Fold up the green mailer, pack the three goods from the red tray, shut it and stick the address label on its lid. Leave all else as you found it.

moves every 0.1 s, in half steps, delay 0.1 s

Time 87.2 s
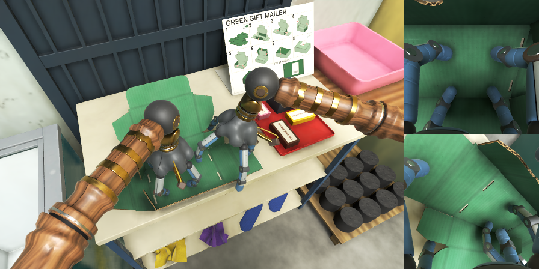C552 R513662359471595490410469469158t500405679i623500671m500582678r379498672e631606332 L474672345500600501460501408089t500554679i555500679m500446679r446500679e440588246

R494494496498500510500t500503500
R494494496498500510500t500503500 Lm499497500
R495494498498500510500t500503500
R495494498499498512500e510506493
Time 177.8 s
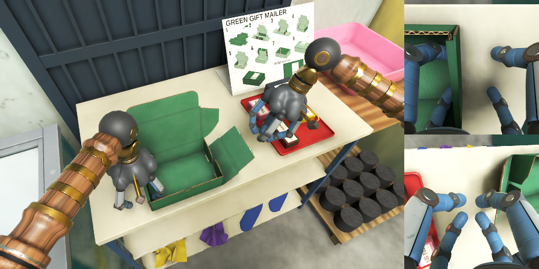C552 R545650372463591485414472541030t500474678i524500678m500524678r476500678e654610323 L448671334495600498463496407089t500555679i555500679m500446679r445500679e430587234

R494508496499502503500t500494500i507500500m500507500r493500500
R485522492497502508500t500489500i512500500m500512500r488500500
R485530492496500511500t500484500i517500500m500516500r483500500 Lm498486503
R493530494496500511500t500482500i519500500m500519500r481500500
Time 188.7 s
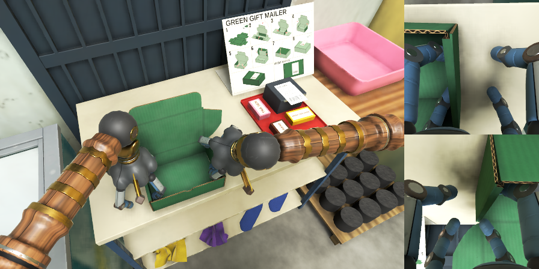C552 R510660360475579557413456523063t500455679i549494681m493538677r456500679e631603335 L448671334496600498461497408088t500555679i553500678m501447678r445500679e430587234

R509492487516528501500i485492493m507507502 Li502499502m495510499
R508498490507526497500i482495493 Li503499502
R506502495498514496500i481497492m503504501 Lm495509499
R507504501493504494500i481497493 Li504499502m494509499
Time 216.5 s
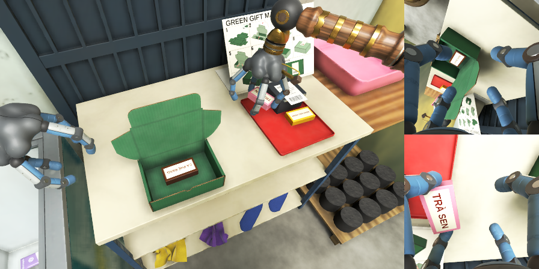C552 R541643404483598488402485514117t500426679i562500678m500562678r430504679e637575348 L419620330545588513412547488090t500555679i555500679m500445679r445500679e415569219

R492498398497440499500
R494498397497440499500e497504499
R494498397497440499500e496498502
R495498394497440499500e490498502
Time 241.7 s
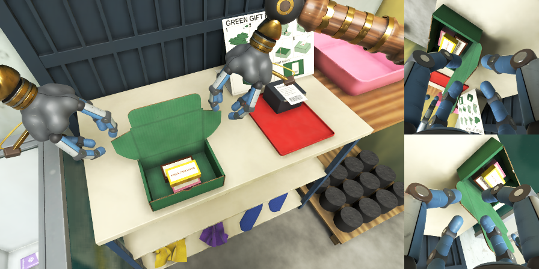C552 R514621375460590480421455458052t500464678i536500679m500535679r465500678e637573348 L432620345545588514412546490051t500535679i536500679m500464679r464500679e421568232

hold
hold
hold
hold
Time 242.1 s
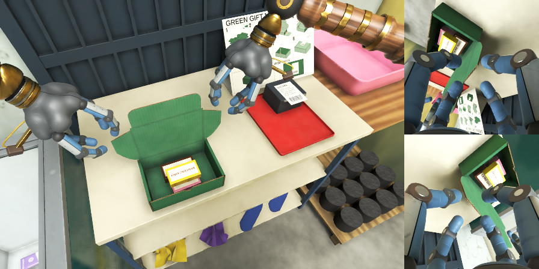C552 R514620378459588478424453455052t500464678i536500679m500535679r465500678e637573348 L433620345545588514412546490051t500535679i536500679m500464679r464500679e421568233

hold
hold
R494518492 L511518499
R489536485e487520495 L518538501501502502500
R488544484e487520495 L521546501
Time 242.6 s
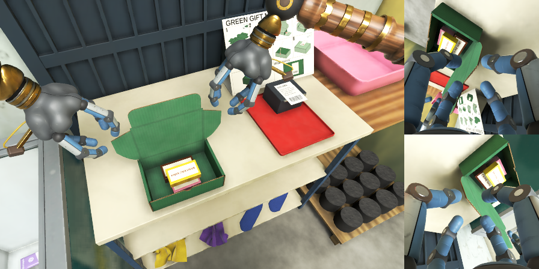C552 R513621377459589478424453455052t500464678i536500679m500535679r465500678e636574348 L433622346545588514412546490051t500535679i536500679m500464679r464500679e421569233

R489544485e487520495 L520542500500502500500
R489544485e484524494 L520542500
R489538485501502502500e488524492 L520538500501498502500
R491524485505522502500e510522489 L521524497503478503500
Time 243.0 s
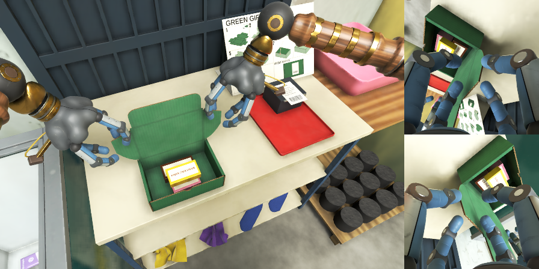C552 R510632375459588478424453455052t500464678i536500679m500535679r465500678e635579347 L438632346545588513412546492051t500535679i536500679m500464679r464500679e423574233

R492510484512544503500 L519508493507454501500
R493500479515552504500 L518498487508444503500e481538431
R493500479514552502500 L518498487508444503500e487534438
R492502482512552503500 L518500492508444503500e495536447
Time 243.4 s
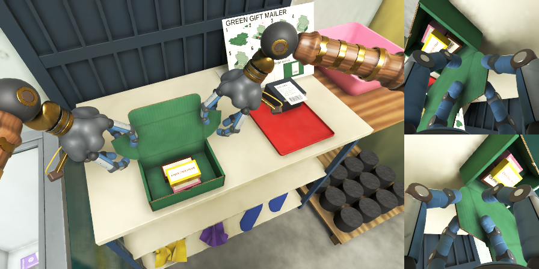C552 R508636373454589493416454470052t500464678i536500679m500535679r465500679e641584344 L441636346539589525415545473051t500535679i536500679m500464679r464500679e420581222

R490504483511552504500 L519502493507444501500e501536455
R491504480510552507500 L521502493509446500500
R490500478510554507500 L522500490511446499500
R490498478506554508500 L525500488510444498500
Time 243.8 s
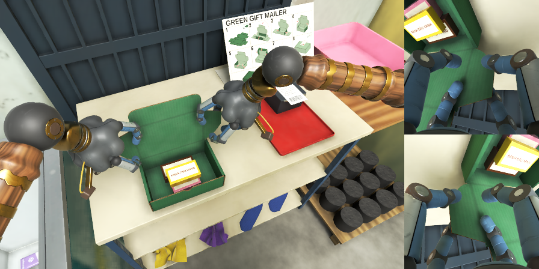C552 R506636369455586522412452505051t500464678i536500679m501535679r464500679e641590341 L445636345519587545436546439051t500535679i536500679m500464679r464500679e420590210

R490498478504554509500 L524500491512444497500
R488498479501552513500m498501500 L525500493512446492500r504500499
R486498480500552515500r504499499 L526498495510446489500m497498501e535550499
R482496480496552515500m497502501r506499498 L528496498508448485500r507501498e537544514
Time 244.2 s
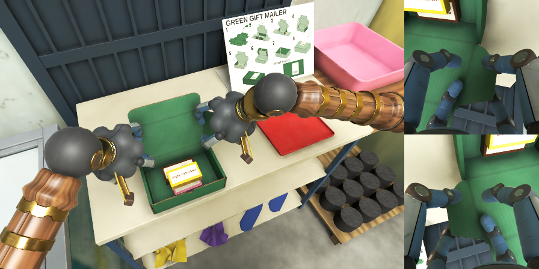C552 R504636366460583540423446534051t500464678i536500679m502534678r461501680e633601336 L449636344502583556463553424050t500535679i536500679m502466678r460499680e426601204

R481496478492546512500m497503501r507498498 L530496499506450484500m496497501r508502498e538540524
R483498477491530509500r508498497 L532496498500462485500m497496501r509502497
R485498478490510507500m499503501r509498497 L531496496496480486500r509502497
R492496477492480506500m500503501r509498497e517500499 L526498490497514488500r509502497
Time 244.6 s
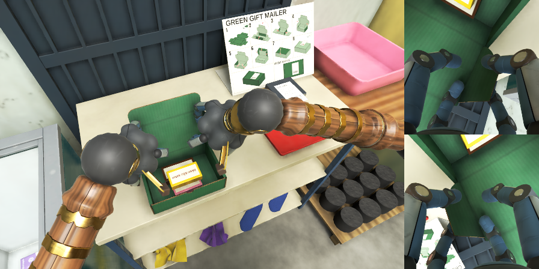C552 R500635362468581550447441561051t500464678i536500679m499535679r461501680e622608331 L454635344489580559503559419049t500535679i536500679m499466679r461499680e433610207

R501498478494456505500m501501500e552492502 L520498486498544492500m500496501r509501497
R503496479496448506500m501499500r507500498e561488503 L515496484499554494500m501498500
R500496480496448506500 L517496485501556493500m501501500
R488498484495452504500r506502498 L522498496499550494500m502502499r506498498
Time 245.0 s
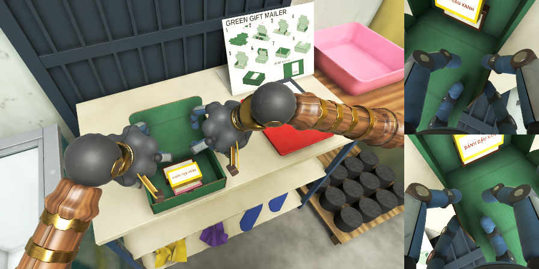C552 R499634357454581536435441549053t500464678i536500679m499537679r464498679e631607331 L459634341507581558488558420053t500535679i536500679m498462679r465502679e430608204

R476498487496460502500r506503498 L525498506498542496500r506497498
R483498492498476501500r506504498 L520498506499526498500r505496498
Rr503505499 Lr502495499
R501498497
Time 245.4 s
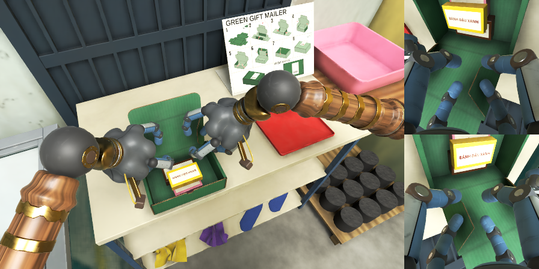C552 R495634354445581521425441531052t500464678i536500679m500536679r468497678e634604334 L464634341526581553466558426052t500535679i536500679m500464679r468503677e427604205

Rr500504500 Lr499496500
Rr499503501 Lr498497501
Rr498503501 L500500500r497497501
Rr497502501 Lr497498501
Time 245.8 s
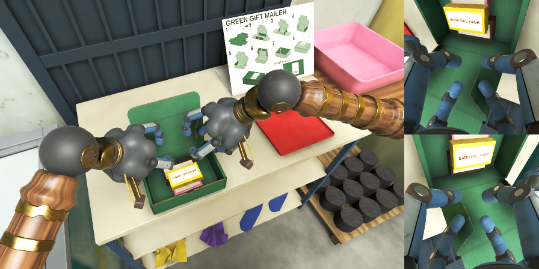C552 R495634353445581520425441530052t500464678i536500679m500536679r469501677e634604333 L464634341527581552466559427052t500535679i536500679m500464679r468499677e427604205

Rr497501501 Lr496499501
Rr497501501 Lr496499502
Rr497500501 Lr497500502
Rr497500501 Lr497500502
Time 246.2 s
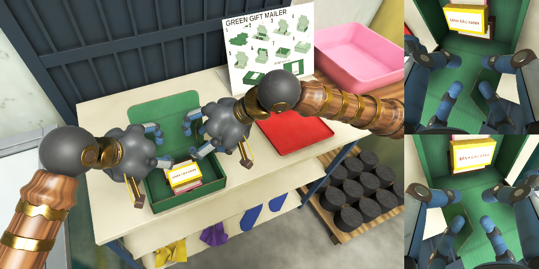C552 R495634354445581520425441530052t500464678i536500679m500536679r466502678e634604333 L464634341527581552466559427052t500535679i536500679m500464679r466498678e427604205

hold
Rr498500501 Lr498500501
Rr498500501
Rr499499501 Lr499500500
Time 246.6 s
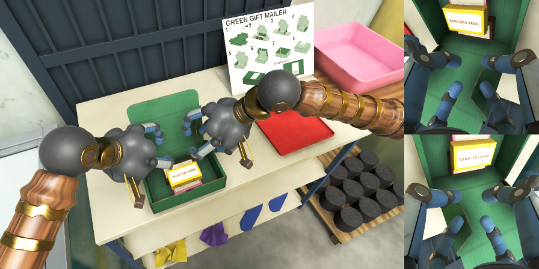C552 R495634353445581520425441530052t500464678i536500679m500536679r464501679e634604333 L464634341527581552466559427052t500535679i536500679m500464679r464499679e427604205

Lr499500500
hold
hold
R508498488 L505498487
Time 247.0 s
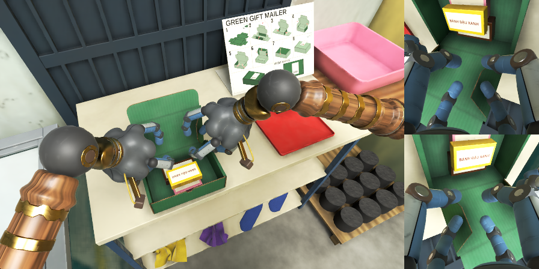C552 R495634354445581520425441530052t500464678i536500679m500536679r464500679e634604333 L464634341527581552466559427052t500535679i536500679m500464679r463500679e427604205

R517496470 L509496467r500500499
R523494459r500501500e516506492 L514494454
R524492456 L513492452
R519494469r501502499 L510496465r501499500
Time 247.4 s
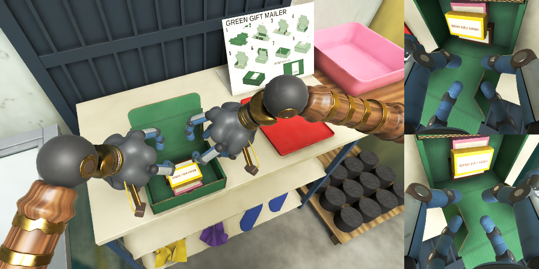C552 R497634349445581520425441530052t500464678i536500679m500536679r463499680e637605332 L465634337526581552466559427052t500535679i536500679m500464679r463500679e427606200

R509498487r501501499 L504498485r501500500
Rr501500499
Lr501500500
hold
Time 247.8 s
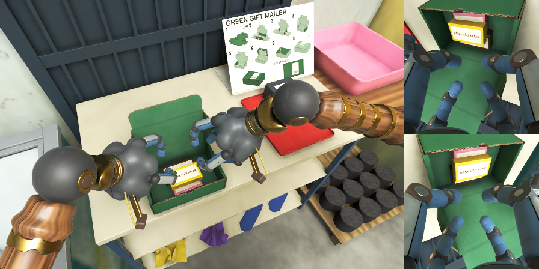C552 R500633344444581520425441530052t500464678i536500679m500536679r464501679e639606331 L467633331527581553466559427052t500535679i536500679m500464679r464500679e428607197

hold
hold
R503498497 L503496497
hold
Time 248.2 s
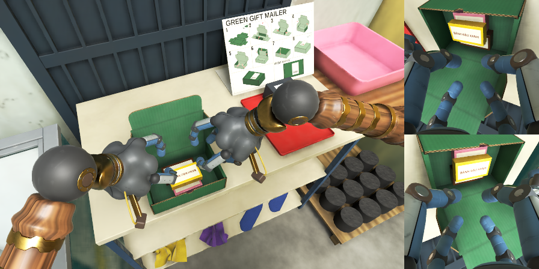C552 R500633344445581520425441530052t500464678i536500679m500536679r464500679e639606331 L467633331527581552466559427052t500535679i536500679m500464679r464500679e428607197

hold
R500492500501494497500 L504500498502502504500
R494466505506474489500e476460533 L511502495507508525500e490486502
R485436511510452480500 L520506491512514550500
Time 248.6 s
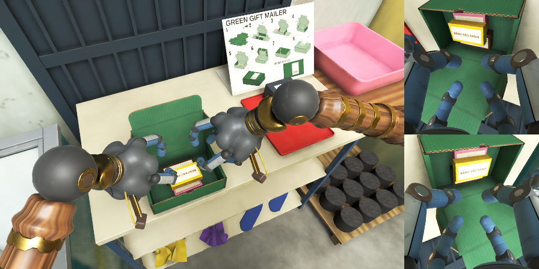C552 R500633344445581519424442528052t500464678i536500679m500536679r464500679e639605332 L467633331526581552464559427052t500535679i536500679m500464679r464500679e428607197

R480422514511440475500 L525508488515518561500
R476416515512436473500 L525508488517520565500
R473420517512436473500 L525508488517520565500
R466426518512438473500 L525510488516518563500
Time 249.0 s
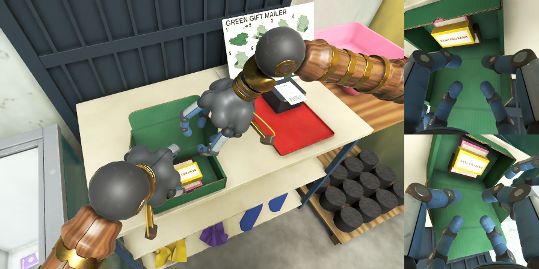C552 R497620347453588507412454494052t500464678i536500679m500536679r464500679e628583346 L470635330502581558437547438052t500535679i536500679m500464679r464500679e425603197

R458440524512438473500 L524510491516518563500
R449454533512438473500 L522510496517518565500
R443460538512438474500e380410503 L522512505516518563500e499480545
R443462538512438474500e377412491 L522512514516518563500
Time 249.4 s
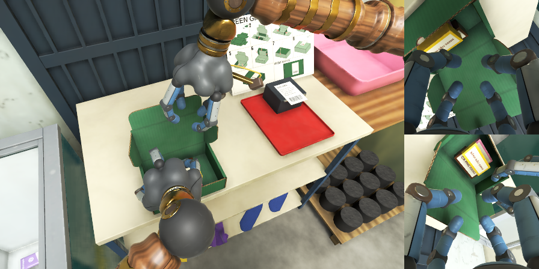C552 R489606352473596497418475448052t500464678i536500679m500536679r464500679e607560353 L474637328475567570413516453052t500535679i536500679m500464679r464500679e424600202

R443462539512440474500 L519512522517518565500
R445466543513442476500 L517512527516518563500
R453480555512460483500 L516512530516520563500
R462498566507482492500 L515512533516520563500
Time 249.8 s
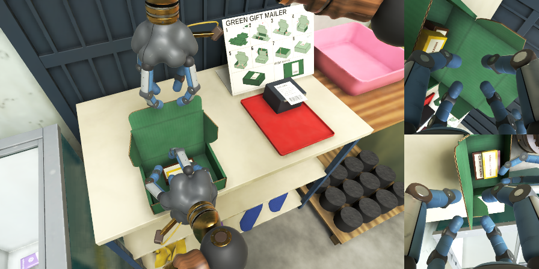C552 R475597362497600497454496412052t500464678i536500679m500536679r464500679e580542349 L478639334458537583410471468052t500535679i536500679m500464679r464500679e425596214

R480524556 L515512537516518563500
R493544532e477514489 L512508541516518559500
R503554512 L502500543512514541500
R506552499 L495494542506506522500e510480535
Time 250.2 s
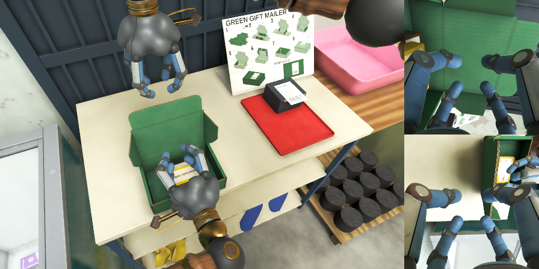C552 R469601373501600498461499408052t500464678i536500679m500536679r464500679e568541344 L480640343461506592429435474052t500535679i536500679m500464679r464500679e429592227

R506534495503500501500 L495492527502502508500e506484522
hold
hold
L501498497
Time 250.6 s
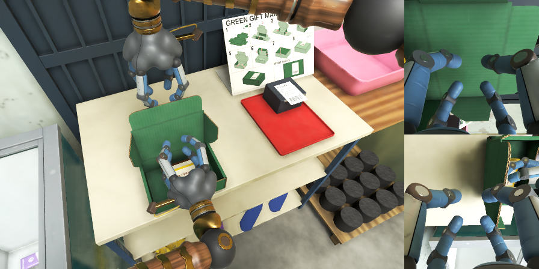C552 R469608373501600500461500408052t500464678i536500679m500536679r464500679e569544344 L479639349463500593435429474052t500535679i536500679m500464679r464500679e430589232

hold
hold
hold
R504500500 L503500501
hold
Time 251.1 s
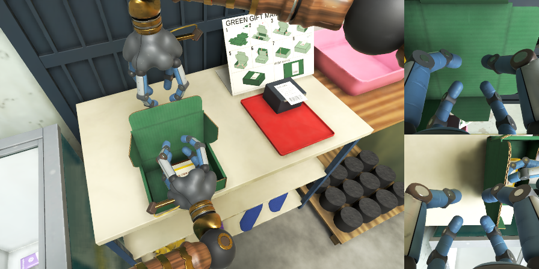C552 R469608373501600500461500408052t500464678i536500679m500536679r464500679e570544344 L479639349463500593434429474052t500535679i536500679m500464679r464500679e430589232

hold
hold
R513496470508500503500
R524494443516500506500
R530494436519500509500
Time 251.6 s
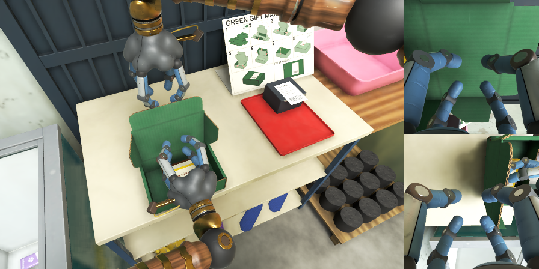C552 R469608373500600501461501408052t500464678i536500679m500536679r464500679e572545346 L479640349463500593434429474052t500535679i536500679m500464679r464500679e430589232

R527496439522500510500e548502518
R523500445522500510500e542498514
R522504448519500509500
R519510456511500504500m501500499
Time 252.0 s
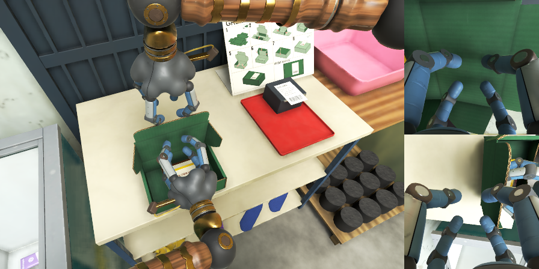C552 R475607359492598520460515410052t500464678i536500679m499535679r464500679e585545350 L479640349463500593434429474052t500535679i536500679m500464679r464500679e430589232

R515516462503498501500 Lt500501500
R513522470m502502500
R512526474499500498500i502502501 L499498503
R510528478m503504501 Lt500504501
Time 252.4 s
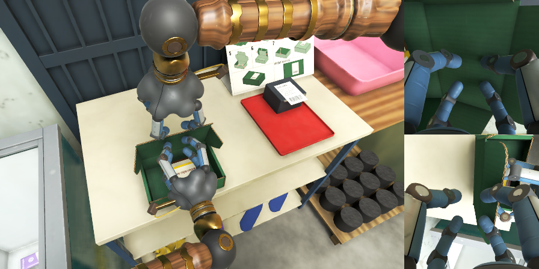C552 R478610351490596525460519410049t500464678i534499678m498533677r464500679e589548351 L480640349463500593434429474050t500533678i536500679m500464679r465499678e430590232

R509530481m503504501 Lt500504502r498502501
R505532487i503502501m503504502 Lt500505502
R504536494m504505502e497514497
R501536502e497514497 L503496483t500505502r498502501
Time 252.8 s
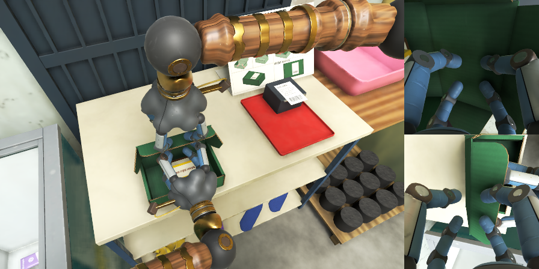C552 R480616347490596525460519410050t500464678i534499678m499534677r464500679e589551351 L480640349463500593434429474050t500534678i536500679m500464679r466499678e430590232

R499538507i504503502m503505502 L508498456t500505502
R498550510m502506504 L513500439r499500500
R497558512i507503504m502508505 L514500434
R497564517i508503505 L501496440t500501500
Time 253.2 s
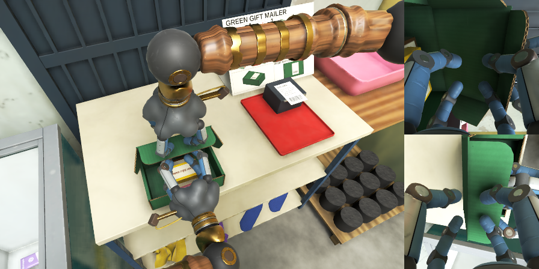C552 R480621347491597524460518410049t500464678i532499676m501532676r464500679e589554350 L481641340463500593435429474054t500537680i536500679m500464679r468496678e429591228

R497566517i509504506m502511506 L479492446r494505502e474484468
R497564521i509503506m501511506 L461492450r497503501e469474466
R497526508i505500503m499502501 L451498457t500499500r500500501
Rt500501500i501498501m498496498 L448492458r501499500
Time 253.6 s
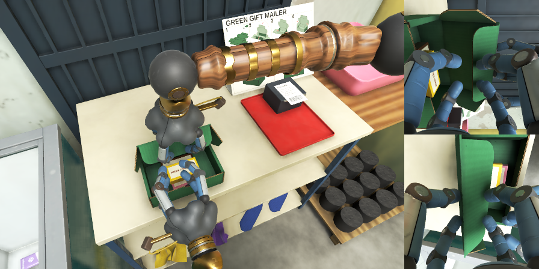C552 R479632350491597524460518410058t500464679i540504681m502541681r464499679e588559349 L478641328463501593434429475054t500538679i536500679m500464679r463501679e423588221

Ri499497500m498494497 L449492457
Ri497497499m497493497r501502500 L463496468
Rt500502500i496497498m497494497 L487498486
Ri495497498m497494498r502503500
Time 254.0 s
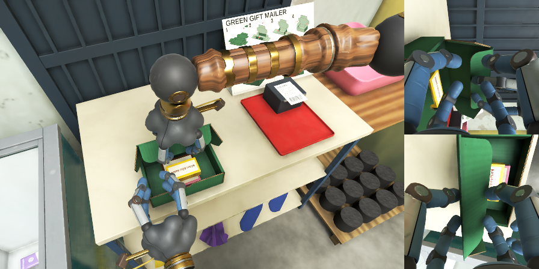C552 R479632350491596525460519410057t500463679i542502682m502539680r463498679e588559350 L467639320464500593434429474052t500536679i536500679m500464679r464500679e417582212

Rt500503500i495497498m497494498
Ri495497498r503504500
Ri495497497r503504499 L502498499
Rt500502499m498496498
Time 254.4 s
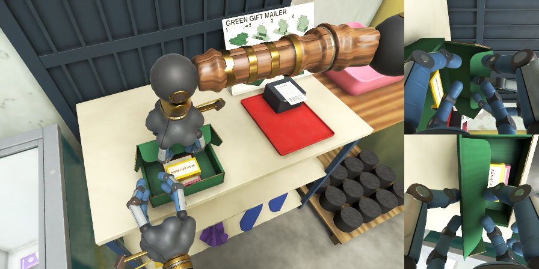C552 R479632350491596525460519410053t500464680i538501680m500536679r463499680e588559350 L467640320463500593434429474052t500536679i536500679m500464679r464500679e417582211

Rt500500499i498498498m498499499r501504499 L498496501498498496500t500503500i503500500m500497500r497500500
R502500499496500500500t500493499i505498499m498506499r494504499 L487488501491496480500t500506500i506500500m500494500r494500500
R501498502492500497500t500485499i513498499m498514499r487504499 L476478500482494462500
R499496503491500495500t500478498i521498499m498522499r479504498 L473472499479492455500e472448462
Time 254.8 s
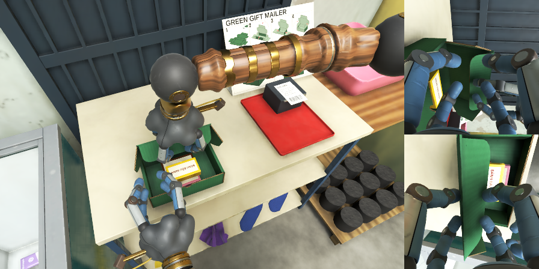C552 R479633350491597524460519410052t500464679i537500678m500535678r463499679e588559350 L466639320462503593432431475054t500537679i537500679m500463678r463500679e416581209

R499496503489500496500t500480499i527499499m499528499r474503498 L473472499479492455500e472444464
R501496506490500498500t500483501i530499499m501527500r471502498 L471474500479492455500e474442463
R501496506490500498500t500486501i529500498m501523500r471501497 L471476500480492456500e474438463
R501496506489500496500i512501501m502509502r477500498 L472474502480492456500e477430469
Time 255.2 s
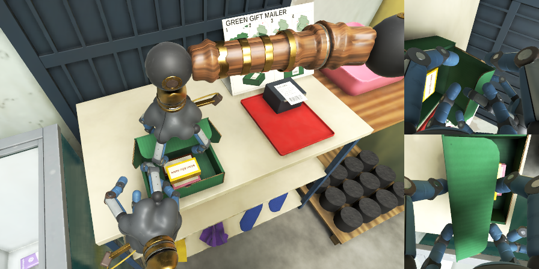C552 R478632351494599516460512409105t500438678i564498677m498563677r436502677e587559349 L458634320463533587412458478064t500542679i542500679m500458679r458500679e409570200

R501496506489500496500i499502502m501501502r497498501 L472474502479492455500
R500494504489498496500i493501502r508497503 L472474502479492455500
R500494504489500496500i494501501r512498503 L472474502479494455500
R501496506491500495500r508499502 L472474506479494455500
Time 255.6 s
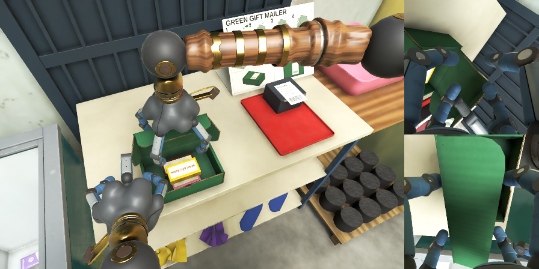C552 R478631352497600508461506408123t500429679i574500678m500572679r421501677e585559348 L452630320473557578404487476064t500542679i542500679m500458679r458500679e405554193

R501496506491500495500 L476474509479492455500
R501492506493500499500i499500500 L480476514481492458500
R502490504496500500500 L483480517481494460500
R503492501 L489482518483496464500e512408536
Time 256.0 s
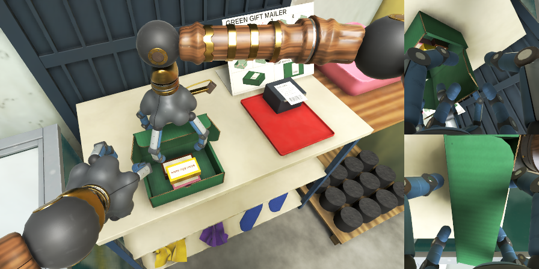C552 R477631353500600501461501408122t500429679i572500679m500571679r428500679e582559348 L447626322489573568405513471064t500542679i542500679m500458679r458500679e404536191

R503492497 L489482518486496469500e515414537
R505492496 L491484518485496472500e512448532
R505490496e493492499 L490484520485494472500e504498518
R505488496 L490484522486494469500e494540507
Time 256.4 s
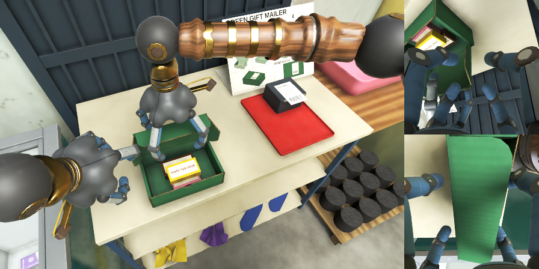C552 R477629354500600500461500408122t500429679i571500679m500571679r429500679e582559348 L444622326508581558414535463064t500542679i542500679m500458679r458500679e406520196

R505488496 L491486519485494467500e490576502
R505484496 L493484523482494462500
R505478496 L492482526482494456500
R502466499 L491480528481492454500
